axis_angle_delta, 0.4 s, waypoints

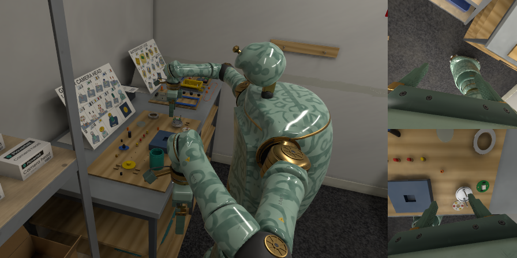R 398 -427 978, 0 0 -100, -6 -100 0, 73. L 341 271 1021, 0 0 -100, -1 -100 0, 110. Base. Camera 359 801 1586, -5 -87 -50, -100 2 8

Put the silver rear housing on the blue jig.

right position: -2.7 -3.2 0.0; rotation: 0.01 -0.01 -1.00 3.1
left position: 0.0 0.0 0.0
